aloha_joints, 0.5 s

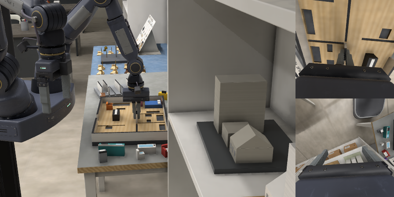R joints -4 9 -31 92 -14 72 -23, 386 -431 338, 0 0 -100, 0 100 0, 110. L joints -22 54 -34 112 18 21 89, 422 205 50, 0 0 -100, -96 -27 0, 5. Torso joints 590. Base. Camera 888 -1392 709, -24 91 -33, 97 25 -2
[-0.390, 0.936, -0.591, 1.946, 0.320, 0.371, 1.553, 0.05, -0.075, 0.150, -0.549, 1.597, -0.245, 1.265, -0.407, 1.00, 0.590, 0.000, 0.000, 0.000]

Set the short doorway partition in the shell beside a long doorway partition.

[-0.377, 0.952, -0.581, 1.942, 0.325, 0.357, 1.548, 0.00, -0.075, 0.153, -0.549, 1.594, -0.244, 1.266, -0.406, 1.00, 0.589, 0.000, 0.000, 0.000]
